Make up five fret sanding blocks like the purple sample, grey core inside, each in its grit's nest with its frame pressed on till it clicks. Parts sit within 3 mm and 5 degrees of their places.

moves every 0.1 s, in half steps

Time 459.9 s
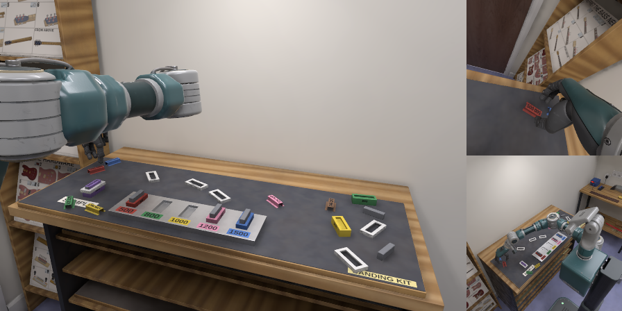C521 R396599500500600500428500570036t515521624i524572625m506572626r490540566l478539560e473534427

hold
hold
hold
hold
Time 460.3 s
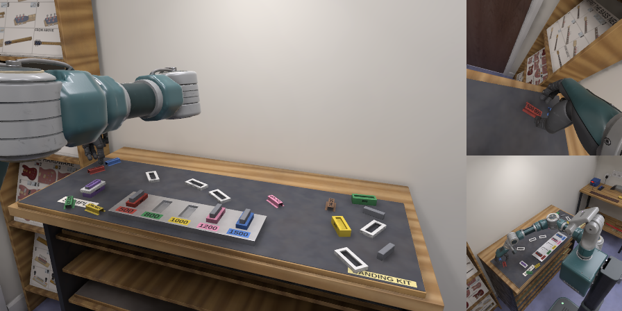C521 R397600500500600500428500570036t515521624i524572625m506572626r490540566l478539560e472535427

R497514500t500503500i500497500m500497500
R497528500t500505500i500495500m500495500
R497536500t500505500i500495500m500495500
R497528500t500505500i500495500m500494500
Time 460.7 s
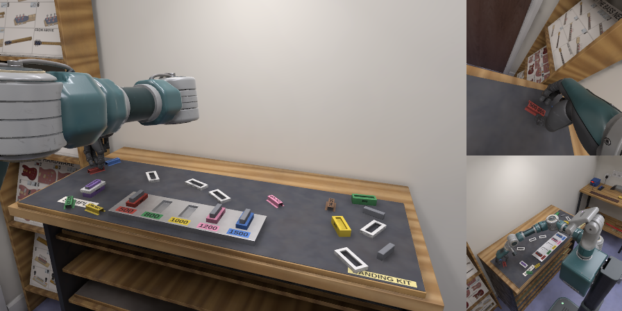C521 R397605500500600500428500570027t515526624i524567625m506567626r490540566l478539560e471537427

R497518497t500504500i500495500m500495500
Rt500504500i500495500m500494500
Rt500504500i500495500m500494500
Rt500504500i500495500m500494500
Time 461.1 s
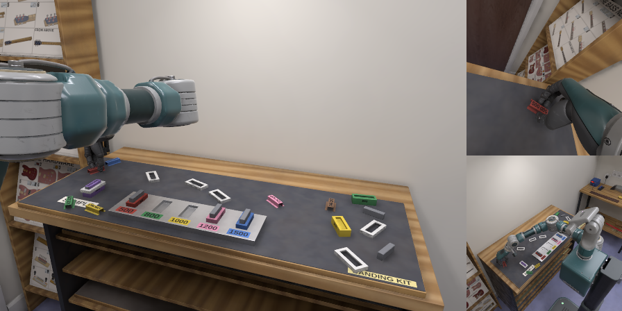C521 R396607500500600500428500570015t515531624i524561626m506560626r490540566l478539560e471539427

Rt500504500i500495500m500494500
Rt500502500i500494500m500494500
Ri499499499m500498499
Rt500508498i499498499m500498498r500500499l501500499
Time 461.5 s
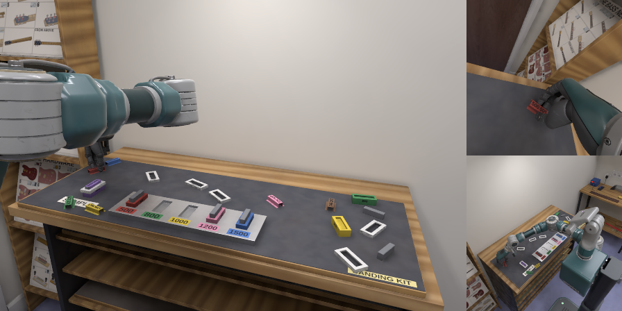C521 R396607500500600500428500570012t515530625i524558626m506557626r490540566l478539560e471539427

R499496498t501510497m500498498r500500497l501500497
R499470498t500510497i499496499m500496498
R499442496m500495498r500500497
R509434485500498500500i499495498r500500497l500500498e519462498
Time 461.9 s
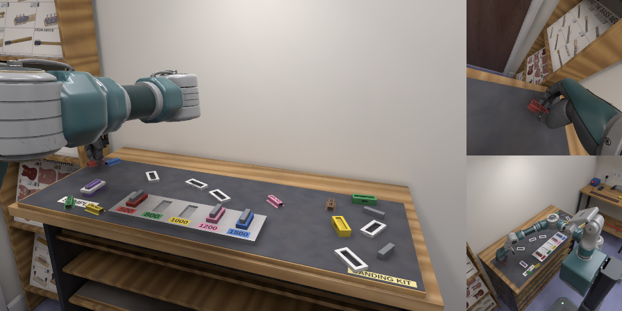C521 R397599500500600500428500569011t515533624i524559626m506558626r490540562l479539557e472536427

R520446471500494500500l500500498
R538466451499490498500r500500497l500500498
R552484434499486498500t501508498i500496499l500501498
R561494423498482501500
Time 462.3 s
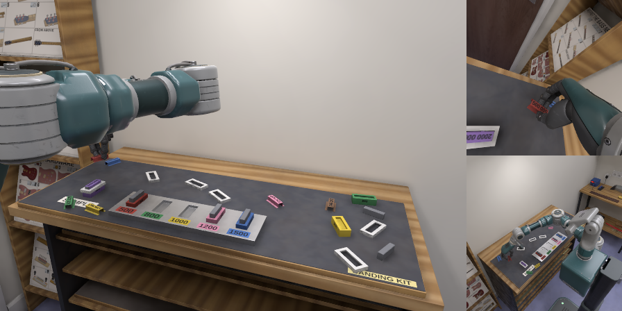C521 R406593489501600501423500563011t515532624i524559625m507558626r490540559l479540554e483531422

R566496416498480501500r500501499l500501498e581502437
R567498415499480498500e577500433
R567500415499480498500e571500429
R567504415497480500500r499501499l500501499e568504425
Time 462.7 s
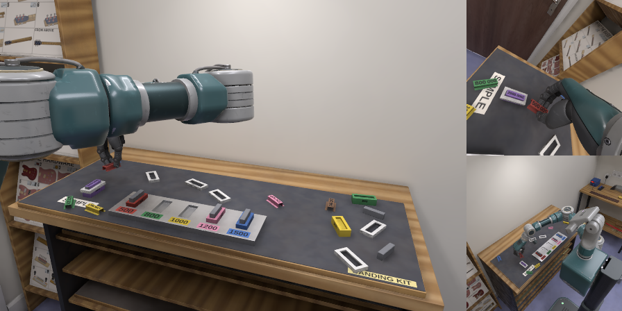C521 R420592472500600501415500552011t515532624i524559625m507558626r490541559l478541552e499531408

R567502415497480500500e562504421
R567504415499480498500e555506419
R566506416500480500500e549508417
R559510424498482501500
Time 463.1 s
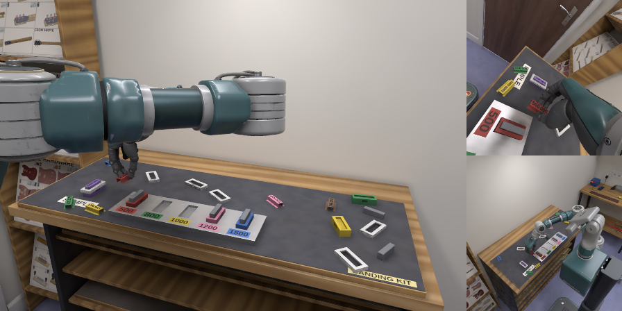C521 R435593454500600501408500540011t515532624i524558625m507558626r490541558l478542552e511531391

R551512436497484500500
R536516453497488500500
R522516470499492498500
R509512485
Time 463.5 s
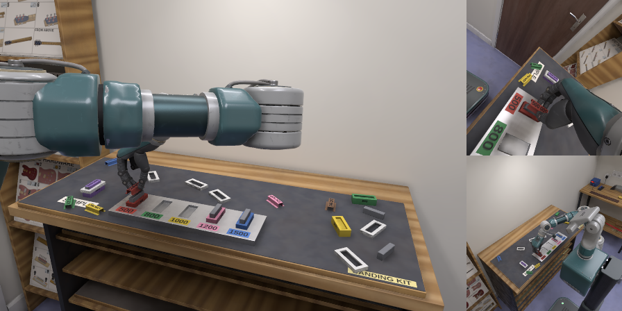C521 R442596446500600500405500533011t515532624i524558625m507558626r490541558l478542552e516533380

hold
hold
hold
R499502498498494501500
R499506498500488503500
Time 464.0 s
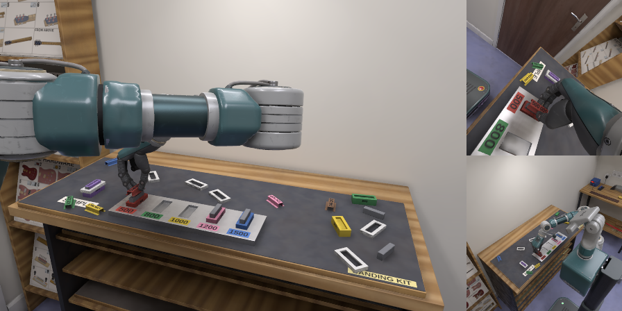C521 R442596445500600500405500531011t515532624i524558625m507558626r490541558l478542552e516534379

R499510498
R497512500500496500500
R497512500
R497510500
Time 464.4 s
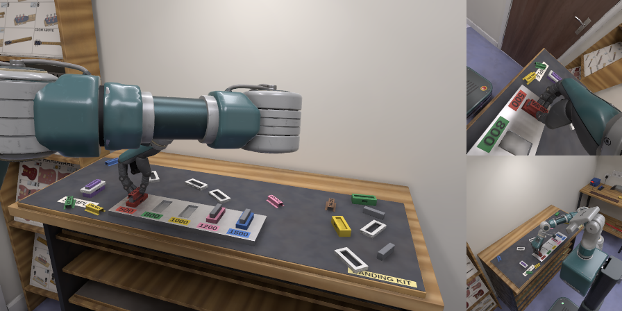C521 R442599445499600499404500527011t515532624i524558625m507558626r490541558l478542552e516535380

R499508498
R499506498
hold
hold
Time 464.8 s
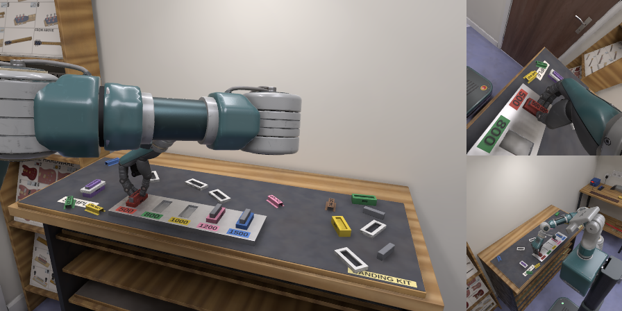C521 R442600445499600500404500527011t515532624i524558625m507558626r490541558l478542552e516536380

R496500498
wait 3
Rt501504499i499498499m500497499
R497498500t501500500i500499500m500499500
Rt500499500i500501500m500501500
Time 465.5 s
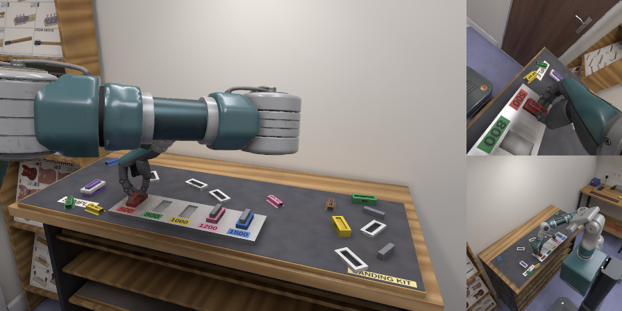C521 R442600445499600500404500527012t516531625i524559626m507558626r490541558l478542552e516536380

Rt500499500i500502500m500502500
R499498498t499498500i500503500m500503500
Rt500497500i500503500m500503500
Rt500492500i500509500m500510500r500500502l500499501
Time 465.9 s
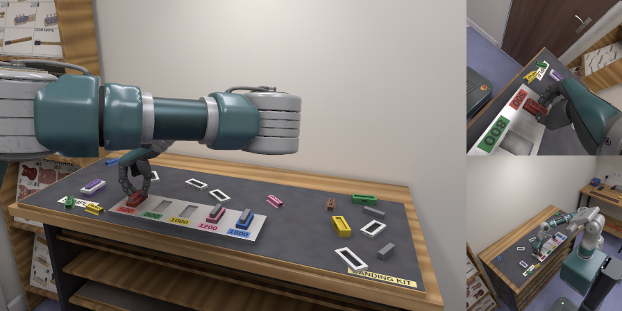C521 R442600445499600499404500527018t515528625i524562626m507561626r490541558l478542552e516536380

Rt500491500i500510500m500512500r500499504l501498505
Rt500494500
Rl500499502
Rr500500502l500500502
Rr500500502
hold
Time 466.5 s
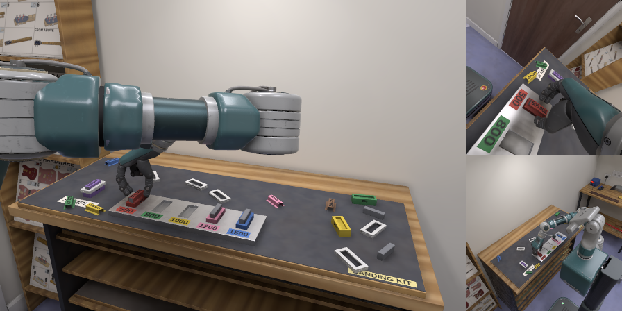C521 R442600445499600500404500527036t515521625i524572626m507572626r490540563l478539557e516536380

Rr500500502l500500502
Rr500500502
Rr500500502
Rl501500501
R496498498
R496488498
R497470500
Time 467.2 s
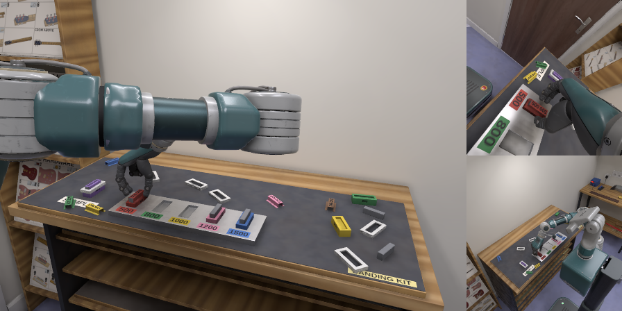C521 R442599445499600499404500527036t515521625i524572626m507572626r490540566l479539560e516536380

R495464507502502499500e499480506
R485474520502504499500
R473488540499506498500
R463494563499508498500
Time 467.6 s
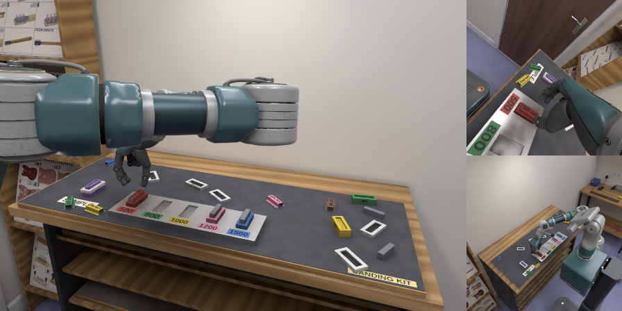C521 R440594450500600500404500529036t515521625i524572626m507572626r490540566l479539560e514533384

R454494581500512500500
R451494589501514502500
R448494591503514500500e451496576
R446496592502514499500
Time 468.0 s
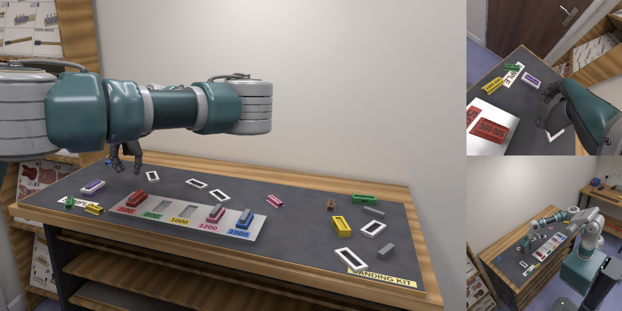C521 R430593468500600499407500538036t515521625i524572626m507572626r490540566l479539560e505533400

R446496592502514499500
R446498592502514499500
R449500593502514499500
R448502591501514502500e422504566
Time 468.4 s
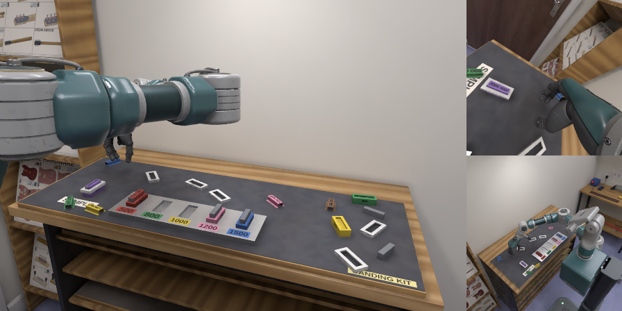C521 R420593488500600499412501547036t515521625i524572626m507572626r490540566l479539560e491533415

R448504591501514502500
R447502594502514499500
R450508587502514499500
R455518578502514499500
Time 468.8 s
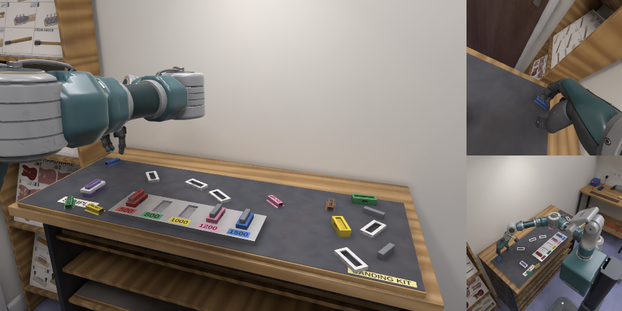C521 R409594507500600499417501555036t515521625i524572626m507572626r490540566l479539560e472535427

R467526560503510500500
R477528542503506500500
R488526520
R495512507
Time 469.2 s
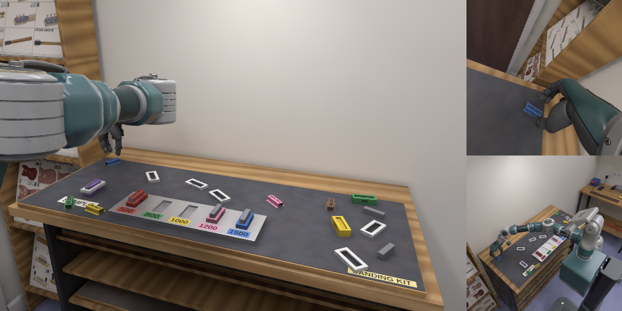C521 R404600517500600499419500559036t515521625i524572626m507572626r490540566l479539560e459539432

hold
R499498498502502499500
R497500497
hold
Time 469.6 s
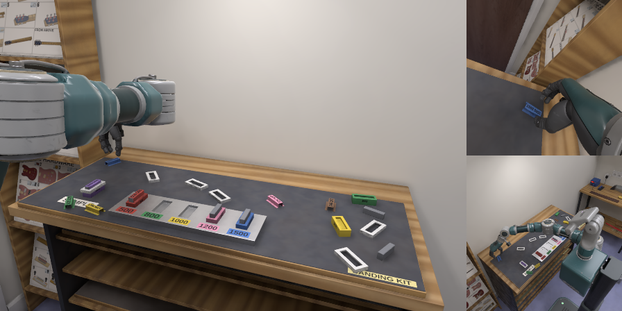C521 R404600517500600500420500560036t515521625i524572626m507572626r490540566l479539560e459539432

hold
hold
R499514498t500504500i499496500m500496500
R497528500t500506500i499494500m500494500
